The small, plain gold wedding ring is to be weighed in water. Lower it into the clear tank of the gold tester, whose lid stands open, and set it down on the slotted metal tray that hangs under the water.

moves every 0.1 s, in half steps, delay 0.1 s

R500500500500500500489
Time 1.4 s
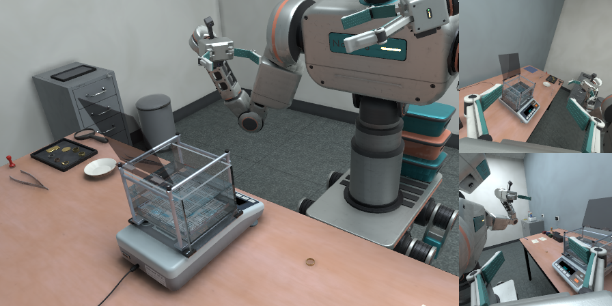C530 R495597549542507409410490458144e504669608 L552560462406529518519498598144e637606403

R502508487502498499500
R504518467506494499478
R508534439511488498500
R512548411517484497489
R517558392521484497500e485498483
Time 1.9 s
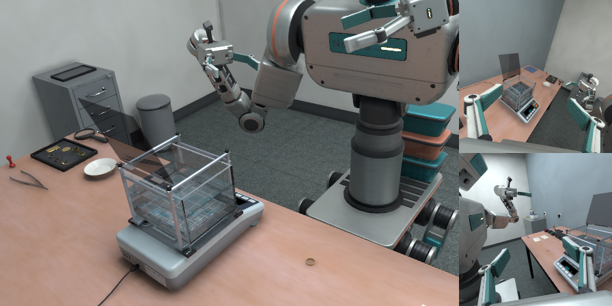C530 R496602540548511413413493452111e504669607 L552560462406529518519499598144e637606403

R524564381527486498489e475494478
R527566379530490503500e465490472
R532566378532494506489e455486468
R533566380534498510500e449482461
R536566381537502511489e443478452
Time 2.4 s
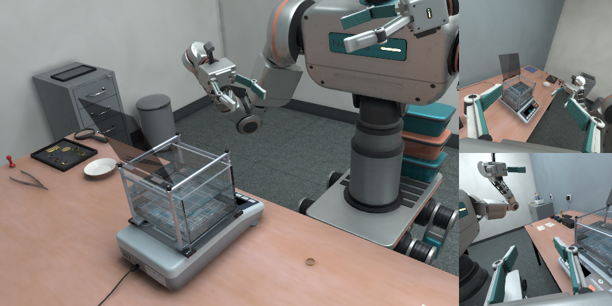C530 R502616514555530422417504444089e497667601 L552560462406529518518499598144e637606403

R537564380538508512500e441474440
R538564381540512516490e439468429
R538564381539516518500e440464415
R539564383539518518489e438458404
R540564385539522518500e430442402
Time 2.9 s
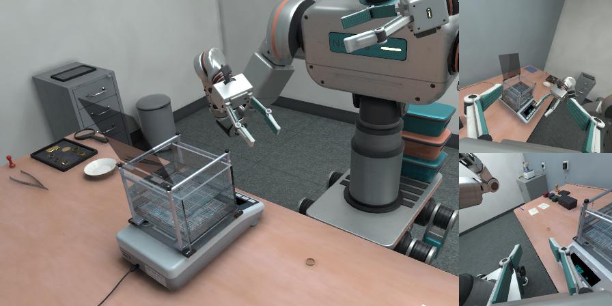C530 R511630489545557431413510451056e484660585 L552560462406529518519499598144e638606403

R539562386539526518489e423422399
R536560390536528518500e424408394
R536558392535530519500e436400382
R534560393534530517500e455396371
R534560393534532517500e473392362
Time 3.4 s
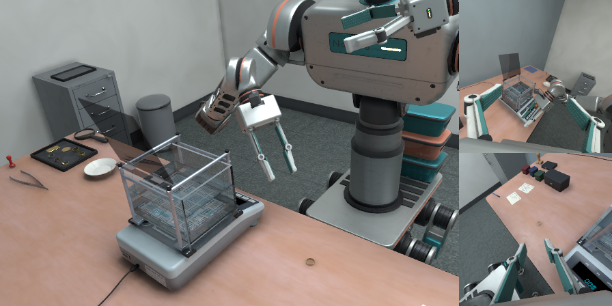C530 R519643465524579444405509472045e470641561 L552560462406529518518499598144e637606403

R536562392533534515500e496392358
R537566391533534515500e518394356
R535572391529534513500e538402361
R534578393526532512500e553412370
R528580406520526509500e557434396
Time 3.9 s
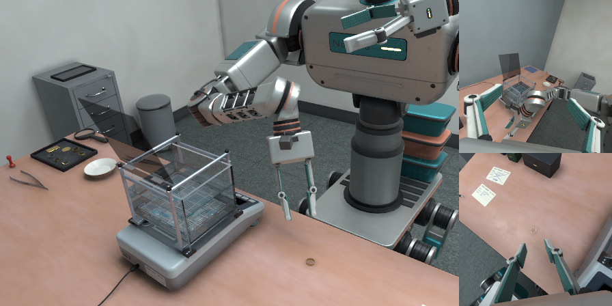C530 R527658442504592461400503496045e474620531 L552560462406529518518499598144e637606403

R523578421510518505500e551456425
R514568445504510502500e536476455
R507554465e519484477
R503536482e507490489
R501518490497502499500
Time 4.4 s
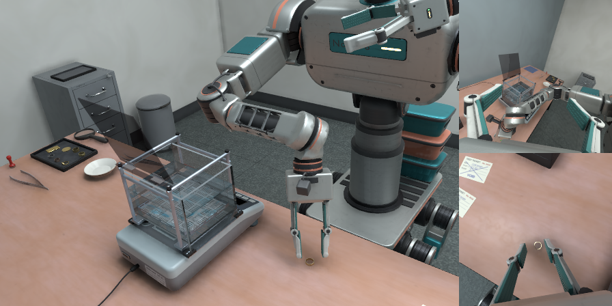C530 R530672431498594466400500505045e481614520 L552560462406529518519498598144e638606403

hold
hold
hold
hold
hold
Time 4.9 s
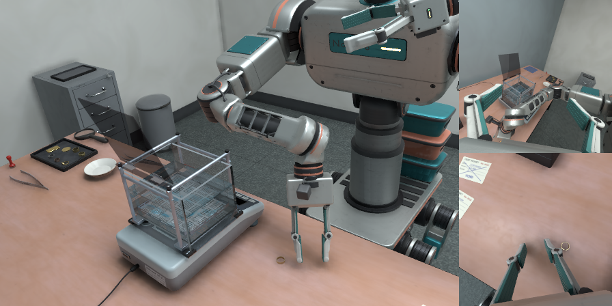C530 R531673430498594465400500505045e481614520 L552560462406529518519499598144e637606403

R489488502e489480502
R474478504e478464506
R447476509
R427484514
R419498516
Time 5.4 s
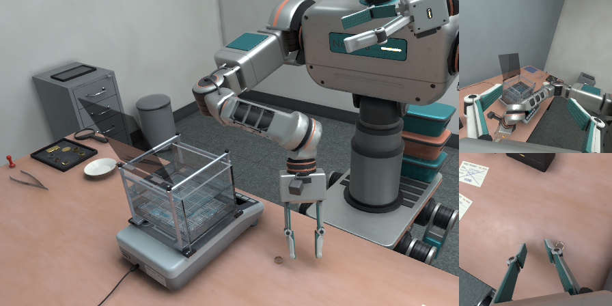C530 R523670431498594465400500505045e476609523 L552560462406529518519498598144e637606403

R427508514
R447518509
R468520505
R483516503
hold
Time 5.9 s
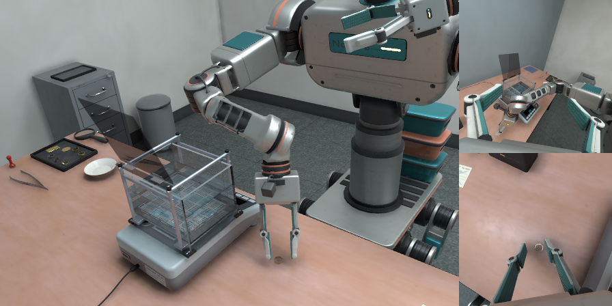C530 R513673433499594465400500505045e471610529 L552560462406529518519498598144e637606403

hold
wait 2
R500502500
R500506500
R497510499
R497512499
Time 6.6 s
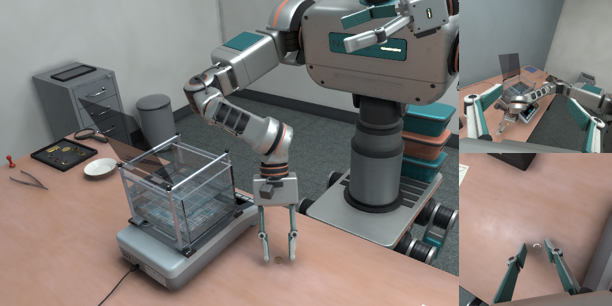C530 R512674433498594465400500505045e471611529 L552560462406529518519498598144e637606403

R496512500
R498512501
R498514501
R500514500
R500500500
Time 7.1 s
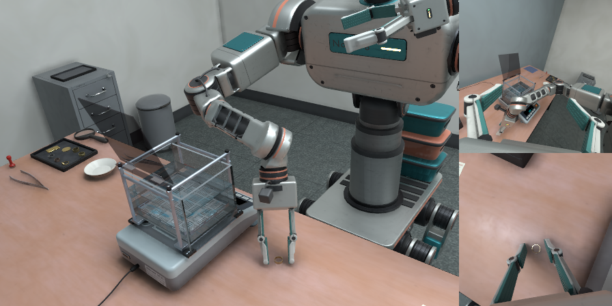C530 R512676433498594465400500505045e471612529 L552560462406529518519499598144e637606403

hold
hold
hold
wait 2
R500500500500500500471
hold
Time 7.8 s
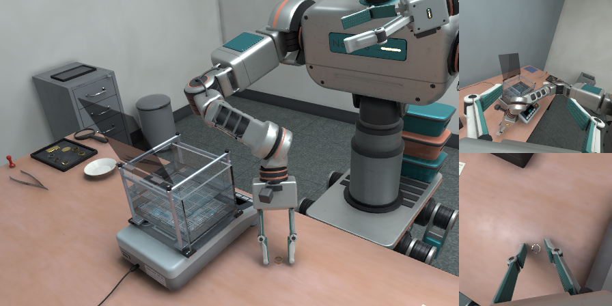C530 R512676433498594465400500505045e471612529 L552560462406529518519498598144e637606403

hold
hold
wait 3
R500500500500500500494
hold
hold
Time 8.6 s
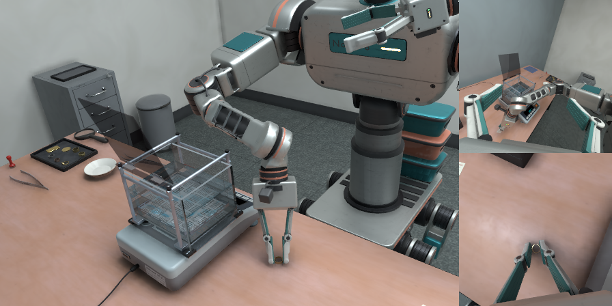C530 R512676433498594465400500505020e471612529 L552560462406529518519498598144e637606403

hold
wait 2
R500482500501500502500
R497462499500502504500
R493430500500506507500
R488404500501512509500
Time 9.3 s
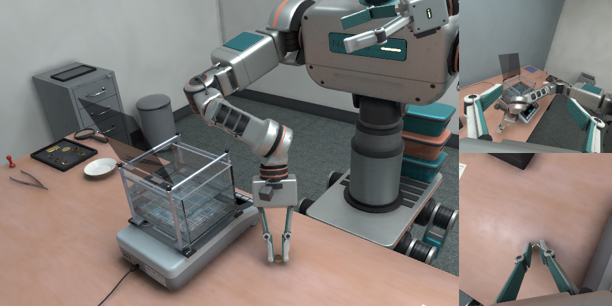C530 R511672433497594465400499506020e470608528 L552560462406529518519498598144e637606403

R478382499502518511500
R474370499502522511500
R468364498501526509500
R464362498500528507500
R461364500500530504500
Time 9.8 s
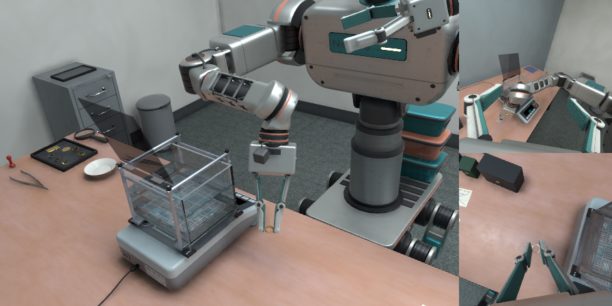C530 R506646433485593467402492520020e470588525 L552560462406529518519498598144e637606403

R457366502501532502500
R448368506502532499500
R439372511501532497500e503422512
R426382521500530496500e492436526
R414398531500530493500
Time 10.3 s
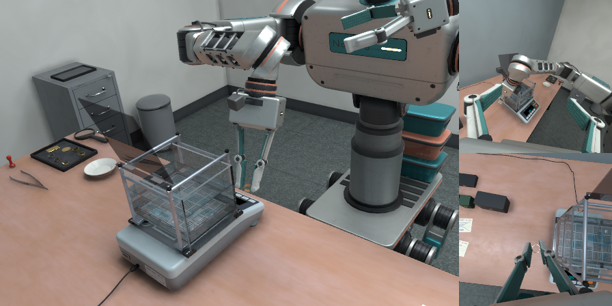C530 R495618434478593471410492542020e471570527 L552560462406529518519498598144e637606403

R397426543499528491500
R384452551501528490500
R379486559501524490500
R379508559501522490500
R391526556502518492500
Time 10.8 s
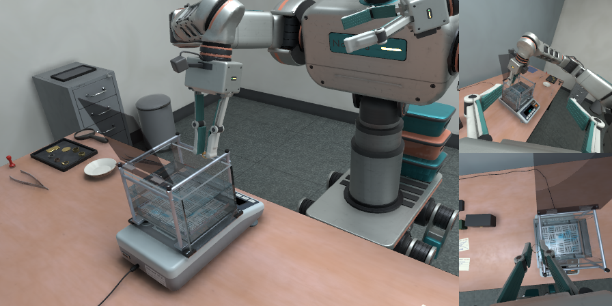C530 R472606444479595476420498559020e463566540 L552560462406529518519498598144e638606403

R408532548501512495500
R431528537
R452522524
R473512514500502500500
R487506505
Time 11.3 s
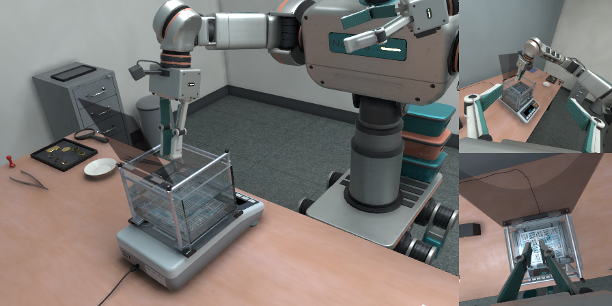C530 R456611453481596477424500565020e457570548 L552560462406529518519498598144e637606403

hold
hold
hold
R500522500
R497546499502500499500
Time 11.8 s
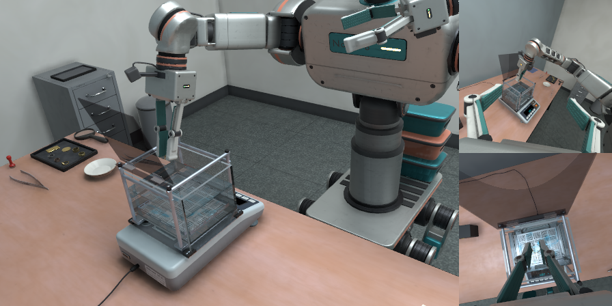C530 R455612453481596478424500565020e457571549 L552560462406529518519499598144e637606403

R495576499503500498500
R493594500504500495500
R496602500
R496600500e494564501
R497592499502500499500e497560502
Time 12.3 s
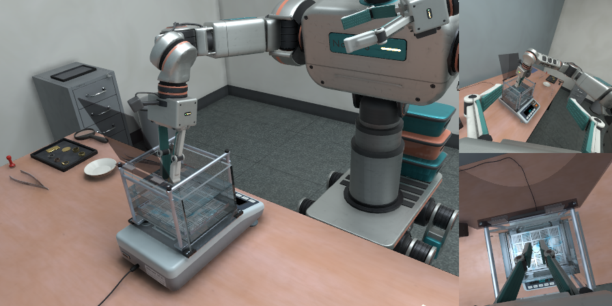C530 R454631453483596480424500565020e455582549 L552560462406529518519498598144e637606403

R497580499
R500566500
R500554500
R500540500
R500530500
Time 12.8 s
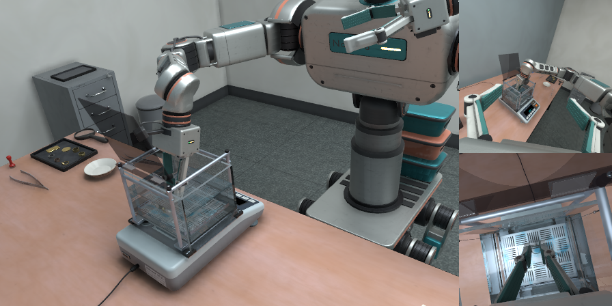C530 R453645453483597481424500565020e455590549 L552560462406529518519499598144e638606403

hold
hold
hold
hold
R500502500500500500530
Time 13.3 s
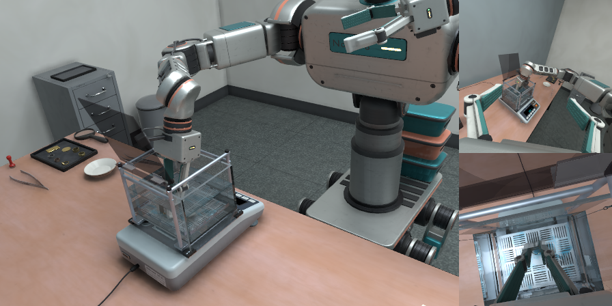C530 R453647453483597480424500565020e455591549 L552560462406529518519498598144e638606403

hold
hold
R500500500
hold
hold
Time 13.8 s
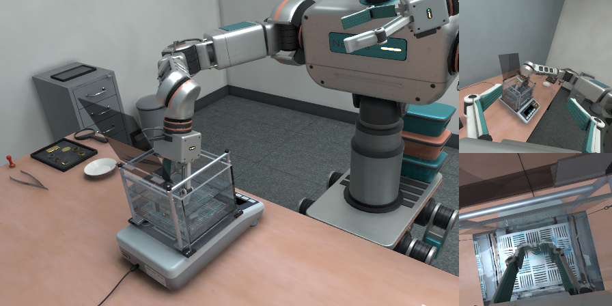C530 R453647453483597480424500565050e455591549 L552560462406529518519498598144e638606403

R500492500
R500482500
R500462500
R500444500
R501422502
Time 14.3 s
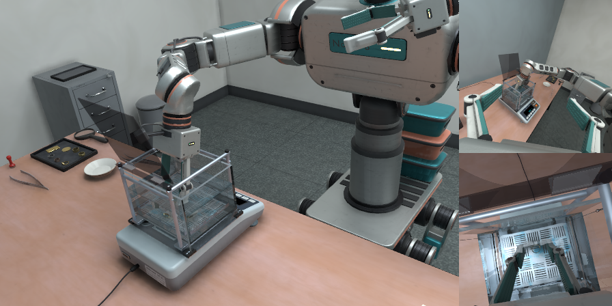C530 R453642453483597480424500565050e455588549 L552560462406529518519498598144e638606403

R504404502
R505388504498500501500
R509380507
R511380514496500505500
R517380520494500506500
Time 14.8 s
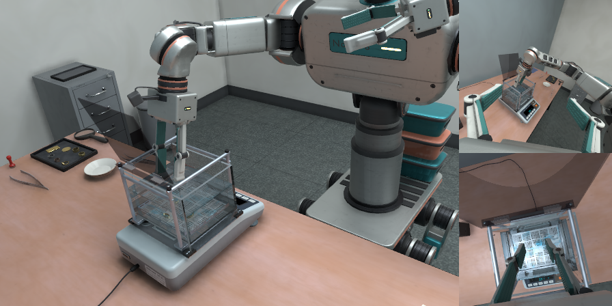C530 R455619454482596479424500565050e456575549 L552560462406529518519498598144e638606403

R523390526492500507500
R527400530492500507500
R526420531
R522442529497500502500
R516464519498500501500
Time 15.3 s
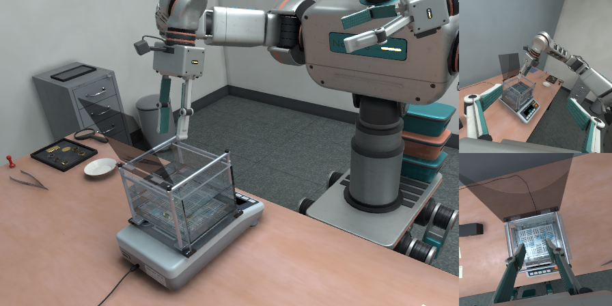C530 R460599460478594474424500565050e456564555 L552560462406529518519498598144e638606403

R509484511
hold
hold
R500500500
hold
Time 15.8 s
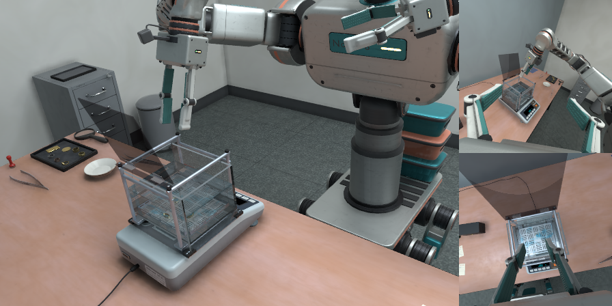C530 R461597461478594474424500565050e456562556 L552560462406529518519498598144e638606403

hold
hold
hold
hold
hold
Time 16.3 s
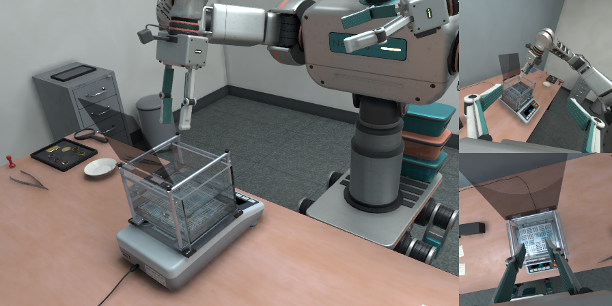C530 R461597461478594474424500565050e456562556 L552560462406529518519498598144e638606403

hold
hold
hold
hold
hold
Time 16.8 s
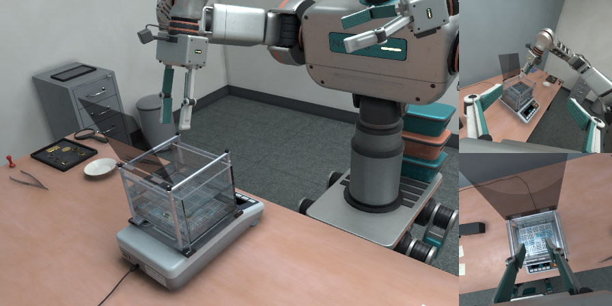C530 R461597461478594474424500565050e456562556 L552560462406529518519498598144e638606403

hold
hold
hold
hold
hold
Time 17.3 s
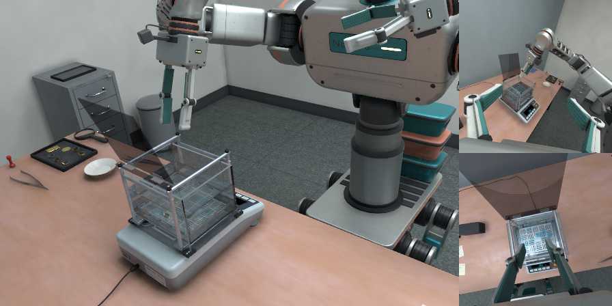C530 R461597461478594474424500565050e456562556 L552560462406529518519498598144e638606403

hold
hold
hold
hold
hold
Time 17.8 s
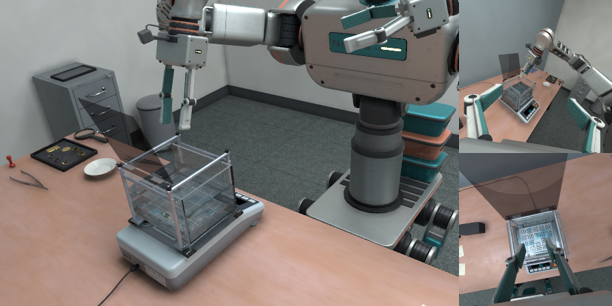C530 R461597461478594474424500565050e456562556 L552560462406529518519498598144e638606403

done
